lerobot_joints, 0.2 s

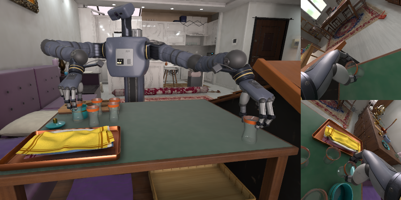R joints 92 23 -100 88 58 -63 68, 632 -42 83, 0 0 -100, 99 13 0, 37, tips 16 18 124, 24 71 125, 6 71 126, -10 41 56, -22 42 51. L joints 68 48 -42 38 45 -59 17, 680 621 81, 2 2 -100, -84 -54 -3, 37, tips 15 -19 124, 24 -71 126, 6 -71 125, -10 -42 57, -22 -42 51. Torso joints 576. Base. Camera 1235 387 286, -95 -17 -26, -18 98 0
{"right_j1.pos": 92.1, "right_j2.pos": 23.4, "right_j3.pos": -100.4, "right_j4.pos": 88.5, "right_j5.pos": 57.5, "right_j6.pos": -63.0, "right_j7.pos": 68.1, "right_grip.pos": 39, "right_thumb_x.pos": 15.6, "right_thumb_y.pos": 18.3, "right_thumb_z.pos": 124.5, "right_index_x.pos": 24.0, "right_index_y.pos": 70.9, "right_index_z.pos": 125.4, "right_middle_x.pos": 6.3, "right_middle_y.pos": 70.6, "right_middle_z.pos": 125.5, "right_ring_x.pos": -10.2, "right_ring_y.pos": 41.4, "right_ring_z.pos": 56.3, "right_little_x.pos": -21.8, "right_little_y.pos": 41.5, "right_little_z.pos": 51.3, "left_j1.pos": 68.1, "left_j2.pos": 47.8, "left_j3.pos": -41.7, "left_j4.pos": 37.8, "left_j5.pos": 45.2, "left_j6.pos": -59.3, "left_j7.pos": 16.9, "left_grip.pos": 39, "left_thumb_x.pos": 15.3, "left_thumb_y.pos": -18.8, "left_thumb_z.pos": 124.4, "left_index_x.pos": 23.9, "left_index_y.pos": -71.2, "left_index_z.pos": 125.9, "left_middle_x.pos": 6.2, "left_middle_y.pos": -70.8, "left_middle_z.pos": 125.4, "left_ring_x.pos": -9.6, "left_ring_y.pos": -41.6, "left_ring_z.pos": 56.8, "left_little_x.pos": -21.8, "left_little_y.pos": -41.6, "left_little_z.pos": 50.9, "t1.pos": 575.6, "forward.pos": 0.0, "left.pos": 0.0, "turn_left.pos": 0.0}

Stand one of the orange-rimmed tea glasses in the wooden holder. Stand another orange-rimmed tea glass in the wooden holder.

{"right_j1.pos": 93.5, "right_j2.pos": 23.6, "right_j3.pos": -99.3, "right_j4.pos": 88.8, "right_j5.pos": 59.2, "right_j6.pos": -64.4, "right_j7.pos": 67.2, "right_grip.pos": 24, "right_thumb_x.pos": 16.6, "right_thumb_y.pos": 32.4, "right_thumb_z.pos": 122.5, "right_index_x.pos": 23.1, "right_index_y.pos": 64.1, "right_index_z.pos": 124.3, "right_middle_x.pos": 6.2, "right_middle_y.pos": 64.2, "right_middle_z.pos": 123.8, "right_ring_x.pos": -9.9, "right_ring_y.pos": 42.6, "right_ring_z.pos": 55.8, "right_little_x.pos": -21.2, "right_little_y.pos": 40.9, "right_little_z.pos": 51.8, "left_j1.pos": 68.8, "left_j2.pos": 49.2, "left_j3.pos": -43.1, "left_j4.pos": 40.7, "left_j5.pos": 46.0, "left_j6.pos": -61.2, "left_j7.pos": 18.4, "left_grip.pos": 24, "left_thumb_x.pos": 16.2, "left_thumb_y.pos": -34.0, "left_thumb_z.pos": 121.5, "left_index_x.pos": 23.0, "left_index_y.pos": -63.5, "left_index_z.pos": 123.4, "left_middle_x.pos": 6.1, "left_middle_y.pos": -63.1, "left_middle_z.pos": 123.3, "left_ring_x.pos": -10.2, "left_ring_y.pos": -42.1, "left_ring_z.pos": 56.3, "left_little_x.pos": -21.5, "left_little_y.pos": -41.7, "left_little_z.pos": 50.5, "t1.pos": 575.5, "forward.pos": 0.0, "left.pos": 0.0, "turn_left.pos": 0.0}
